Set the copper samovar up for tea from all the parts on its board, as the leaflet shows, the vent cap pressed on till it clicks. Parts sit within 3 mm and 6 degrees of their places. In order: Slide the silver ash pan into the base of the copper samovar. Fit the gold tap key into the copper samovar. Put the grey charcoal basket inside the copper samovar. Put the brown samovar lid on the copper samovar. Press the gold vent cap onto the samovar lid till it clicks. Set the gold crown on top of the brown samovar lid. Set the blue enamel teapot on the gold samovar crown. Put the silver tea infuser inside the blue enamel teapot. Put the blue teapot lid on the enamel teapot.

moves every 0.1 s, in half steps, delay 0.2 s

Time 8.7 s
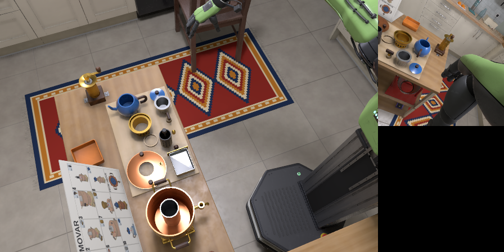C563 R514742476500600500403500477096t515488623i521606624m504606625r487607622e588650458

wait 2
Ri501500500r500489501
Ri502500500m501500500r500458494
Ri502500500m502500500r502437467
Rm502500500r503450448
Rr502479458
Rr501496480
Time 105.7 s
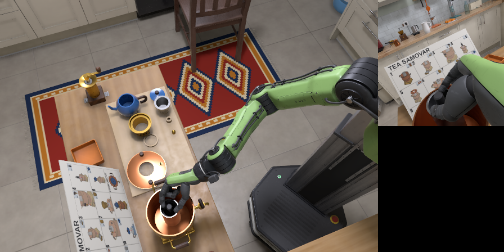C563 R484748302470560426407498536016t515525624i515569626m506544569r490540563e565730389

R508474516m500500502
R509472518501504502500m500500502
R508472516m500500502
R507476514
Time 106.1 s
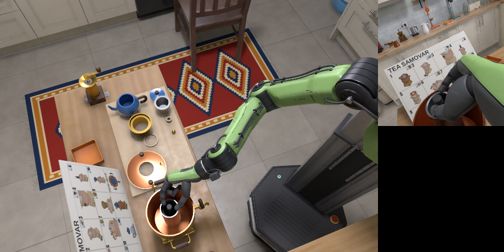C563 R485745304469560426407497536016t515525624i515569626m506544571r490540566e564728391

R504486507498502501500m500499501
hold
hold
hold
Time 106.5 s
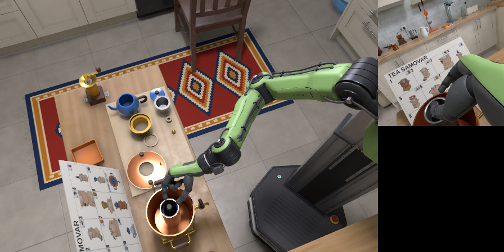C563 R486740307467560427408496538016t515525624i515569626m506544574r490540566e562725396

hold
R489502513501506497500t500499500i500501500
R476508528502512495500
R462516545501520493500
R452524559502528490500
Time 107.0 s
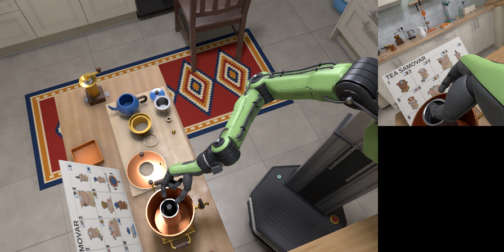C563 R485740308467560427408497540016t515525624i515569626m506543574r490540566e562724396

R446528569501534488500
R446530574501536488500
R449532579501538488500
R453534582500538491500
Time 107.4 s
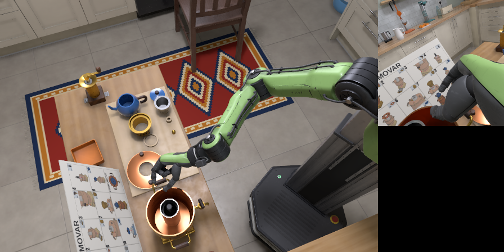C563 R474746321456563436419503559017t515524624i515570626m506543574r490540566e559721398

R456536584500538491500
R462536586500538491500
R467536587501538493500
R471536587501538493500
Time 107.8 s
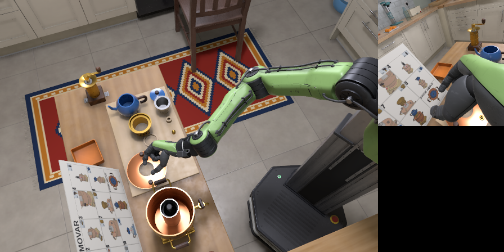C563 R465753337446566447436508576017t515524624i515570626m506543574r490540566e556719398

R477534585501536493500
R482532577500534496500
R488524563501526497500
R492516545501518497500
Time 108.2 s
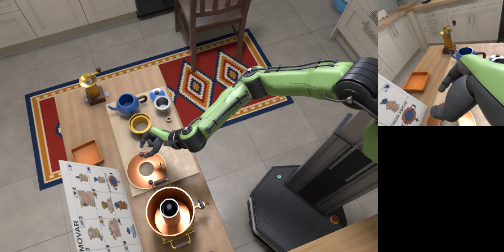C563 R458762357437570465461511592017t515524624i515570626m506543574r490540566e555718397

R497506524502510499500
hold
hold
hold
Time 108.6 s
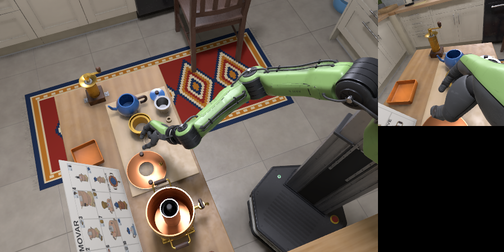C563 R457765366435570472472512595017t515524624i515570626m506543574r490540566e554718397

hold
R500510500e500512500
R500526500e500528500
R502540499e500540500
R501540497e499540498
R499532498e499532498
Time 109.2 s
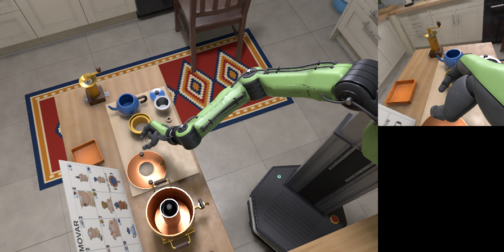C563 R457767366435570472472512595017t515524624i515570626m506543574r490540566e554720397

Re499514498
hold
hold
hold
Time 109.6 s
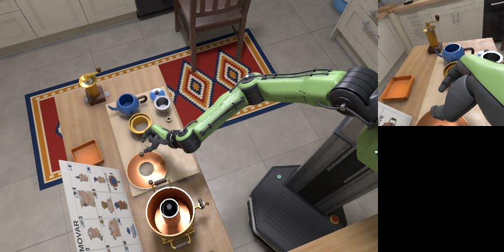C563 R457774366435571472472512595017t515524624i515570626m506543574r490540566e554727397

hold
R493508508497502499500
R487518518497504499500
R488536524499506494500
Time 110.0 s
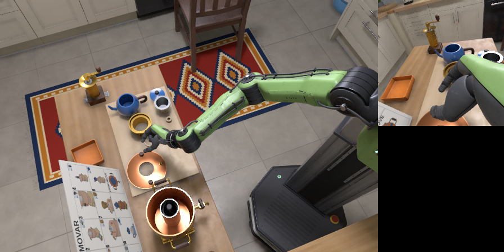C563 R457773366435570472472512595017t515524624i515570626m506543574r490540566e554726397

R494554528502506490500
R500562521502502487500
R502558512502498487500
R496546502500496491500
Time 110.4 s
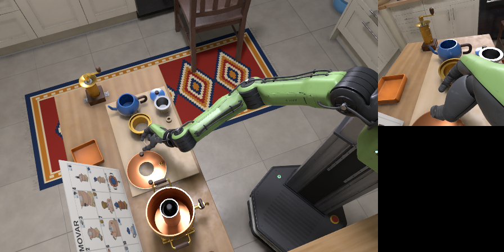C563 R455783371437573475477513596017t515524624i515570626m506543574r490540566e554728394

R494534497497494495500
R494518497
hold
R500500500
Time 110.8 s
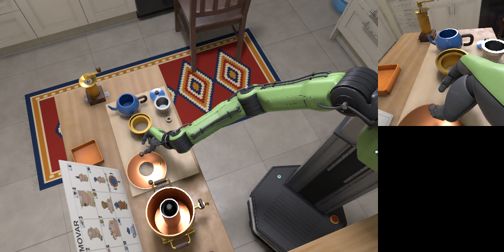C563 R454792371442577473474515595017t515524624i515570626m506543574r490540566e554731388

hold
R499502498
R494514497499496498500
R488530495498492496500
R483544493496490497500
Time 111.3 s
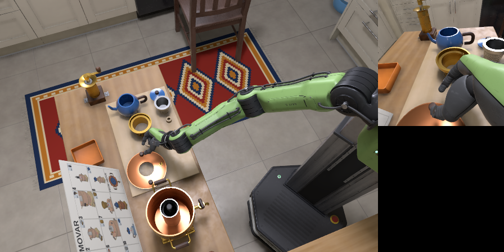C563 R454793371442577472474515595017t515524624i515570626m506543574r490540566e554731387

R482548491495488496500
R485540492496490497500
R490528494496494497500
R496512497499496498500
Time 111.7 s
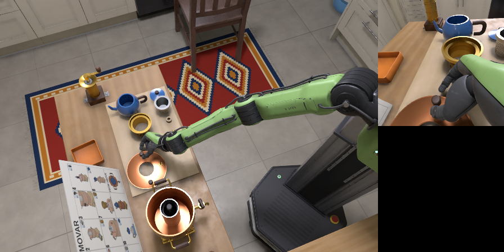C563 R450802369447578466467518593017t515524624i515570626m506543574r490540566e551732380

R500502500
R501500502500500500500
Rt500505500i500495500
Ri500494500
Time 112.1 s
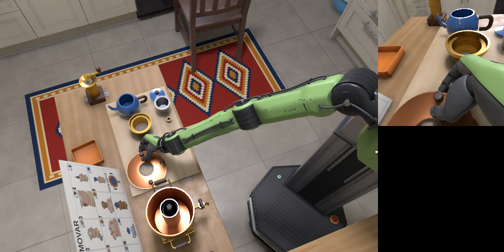C563 R449804368448578464465519592017t515524624i515570626m506543574r490540566e549732375

Rt500506500i500494500
Rt499506500i500498500
hold
R502500499t499506499i500499499
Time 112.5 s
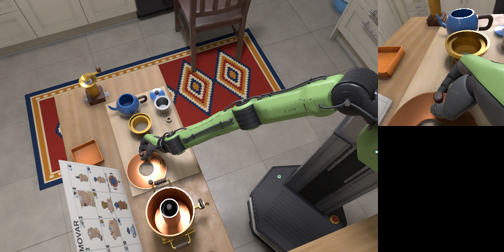C563 R449804369448578464465519592011t516528625i515566626m506543574r490540566e549732375

Rt499507499
Rt499507499
Rt499501499
Rt499510497i501488497m500500499r500500499
Rt500519493i503479493m500500497r500500497
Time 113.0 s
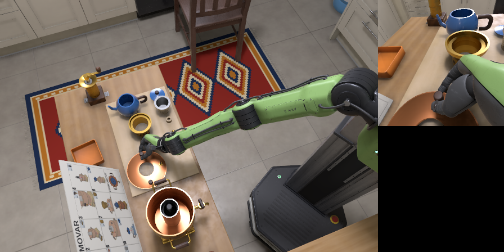C563 R449804368448577464465519592007t516533625i515567626m506543574r490540566e549732375

Rt501525490i504473490
Rt502526489i505473489m500500497r500500497
Rm500500497r500500497
Rm500500497r500500497
R500502500t502522491i500478491m500500497r500500497
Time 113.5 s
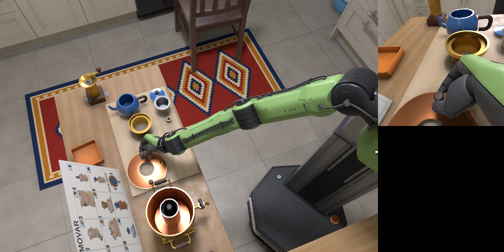C563 R449804369448578464465519592006t516533624i515566626m507543571r490540563e549732376

Rt503514495i497485495m500500497r500501497
R500500500t503508497i499492497m500500497r500501497
R500500500t503512495i502488495m500500497
R499498498497504499500t501495503i499505503m500500508r500499508
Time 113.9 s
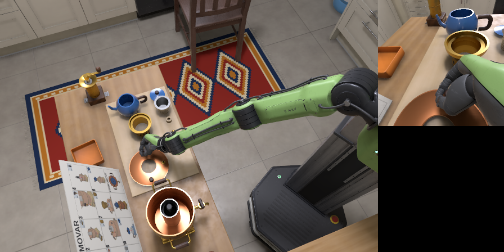C563 R449804369448578464465519592000t514545621i517554622m507543567r490540559e549732376

hold
R501498497498502501500t501497503i498503502r500500507
Rt500500502i500498501
Rt500503501
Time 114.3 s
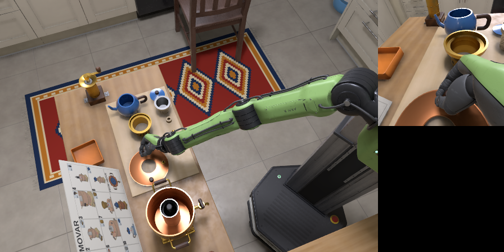C563 R449804369447577465467520592000t515542623i517557625m507543571r490540564e549732375

Rt500494500i500503500
Rt499481499i498514499m499500502
Rt499470498i498521499
Rt500481499i499515500m499501502
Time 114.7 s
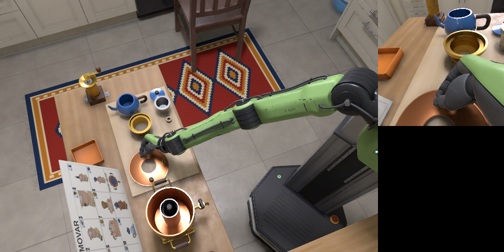C563 R450804368447577464467520592000t516541625i516557626m507543573r490540566e549732376

Rt500493500
hold
R498500501i499503501
R499492503500502500500
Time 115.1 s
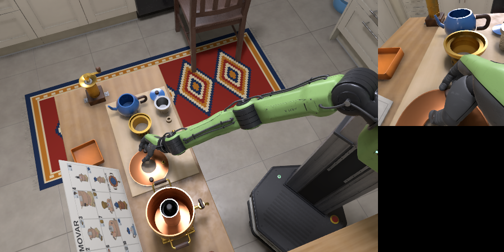C563 R450804368447577464467520592027t515516624i515573625m506544574r490540566e549732376

R500480504501504502500m501500501
R510470511504508503500i500499499m501500500
R519466515504510503500
R531468520505514502500m500500499
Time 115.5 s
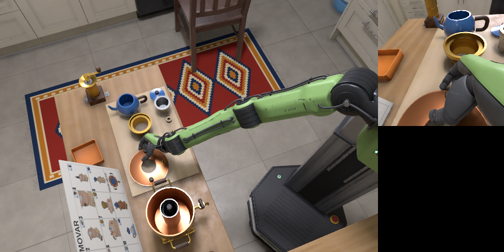C563 R449802369446577466468519593027t515518624i515577626m506544575r490540566e550732378

R535472520505514502500
R531474515504510503500
R520474508504508503500
R508482503
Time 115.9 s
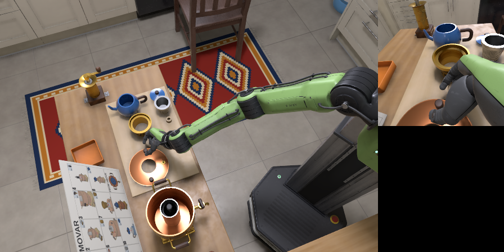C563 R454796373443577472476516596027t515518624i515575625m507544574r490540566e554732387

R502494499
hold
hold
R495516498499500498500t500504500i500497500
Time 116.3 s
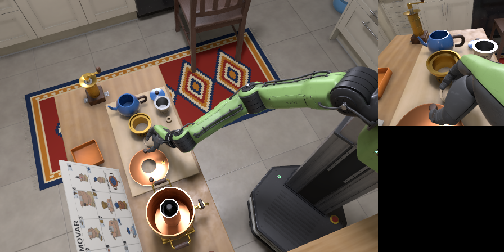C563 R458792374441577477480514597027t515518624i515575625m506544574r490540566e555731391

R490532494495500496500i500496500
R485546490495498494500t500504500
R482548491495496494500t500504500i500496500
R485542492495494494500t500505500i500495500r500500499
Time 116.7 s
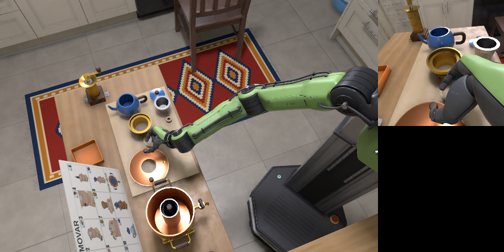C563 R457795374442578475480516597023t515520624i515573625m506544574r490540566e555732388

R488530495498494496500t500501500i500499500r499500500
R495514498499496498500t501506499i501494499r500500499
Rt500499500i500501500r500500501
hold
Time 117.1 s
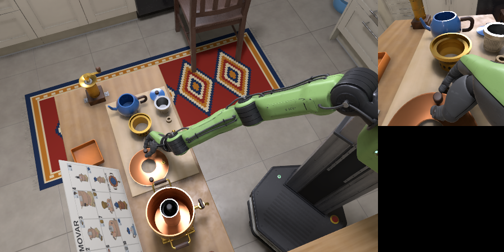C563 R453804372446579471477520595016t515525624i515569625m506544574r490540566e551733379

R500500500t500504500i500497500m500500499r500500499
Rt501513497i502487497m500500497r500500497
Rt500502500i500499500m500500501r500500501
Rt499499501i499503501r500500501
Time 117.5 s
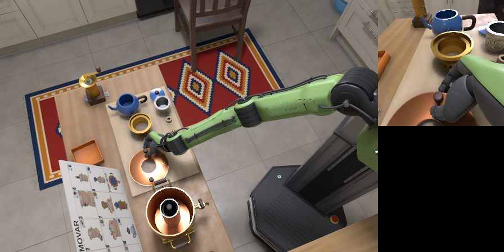C563 R453804372446579470477520595015t515526624i515568625m506544574r490540566e551733378

Rt500506499i500494499m500500501
Rt501517495i502482495m500500497r500500497
Rt502525491i504475491
Rt501521492i503478492m500500497r500500497
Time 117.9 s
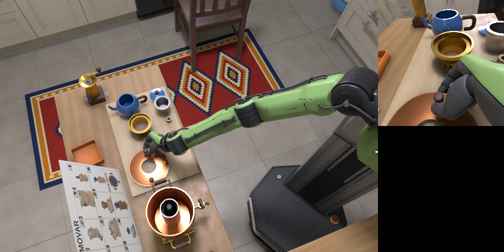C563 R453804372446579470477520595009t516531624i516566625m507544574r490540566e551733378

Rt501523491i503477491m500500497r500500497
Rm500500497
Rt503523492i504476491m500500497r500500497
Rm500500497r500501497
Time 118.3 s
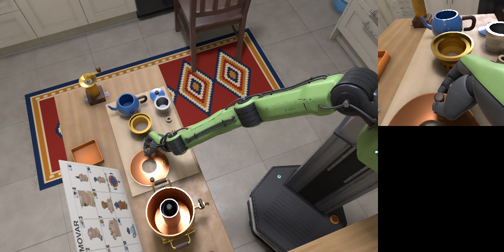C563 R453804372446579471477520595007t514532623i515565625m507544570r490540561e551733378

hold
Rm500500497r500501498
hold
R501500497496504502500t504522491m500501497r500501498
R501498497495508503500
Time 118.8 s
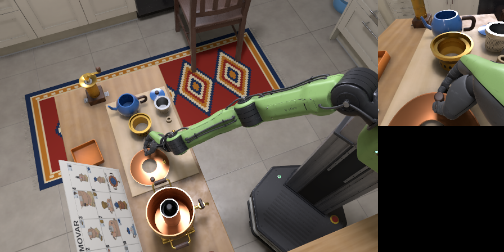C563 R453804372446579471477520595007t515532624i516565625m507544566r490541558e551733379

R501494497493514504500
R501488497491516505500
R502478495492516506500
R502470495496514505500
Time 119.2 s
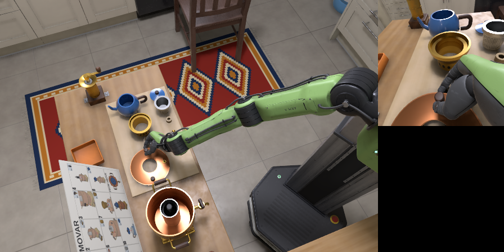C563 R453804373444578471482522596007t514533623i516566625m507545563r490542556e551733379

R500464496498510505500
R500470496500506504500t506520492i504475490r500501500
R501482497
hold
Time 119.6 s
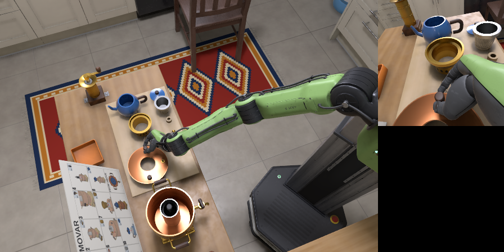C563 R453797372438574475490525596007t514533623i516566626m507545563r490542556e552733382

R500500496
hold
hold
Rt507520492i501474489
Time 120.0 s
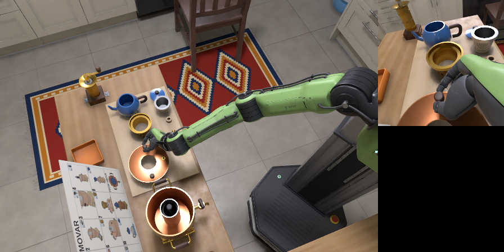C563 R453795373437574476491524597007t514534623i518566626m507545563r490543556e552732383

R500502496497500499500
R499502494
Rt508521492i504476490
hold
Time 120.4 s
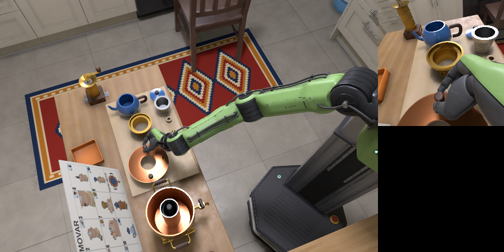C563 R453795372437574476491524597007t514533623i515565625m507545563r490543556e552732383

hold
R500484491499504498500t502521492i504477491
R499464485501508497500
R499438476502514495500
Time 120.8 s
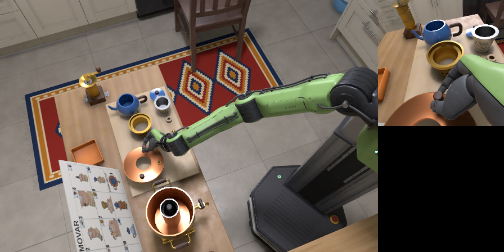C563 R453795372437574476491524597007t519533623i515565625m507545563r490543556e552732383

R503420471503520494500
R506408468502522495500
R509410470500520496500
R510426477499516498500
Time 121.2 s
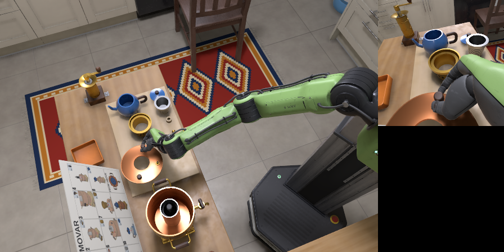C563 R453784369437576484501522598007t517533623i515565625m507545563r490543556e549730381

R508448485497512499500
R505474493
hold
R501498497
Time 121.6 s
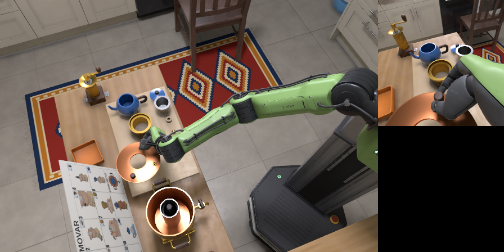C563 R455770365437577492513521597007t517533623i515565625m507545563r490543556e546728379

hold
hold
R500490496t501521492i504476490e498492496
R500476496e498478496
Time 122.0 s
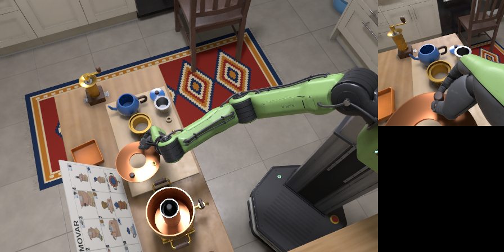C563 R455768364437578493515521597007t517533623i515565625m507545563r490543556e546727379

R501462497e496466497
R501452497e499456498
R501442497e497452499
R501436497e496450500
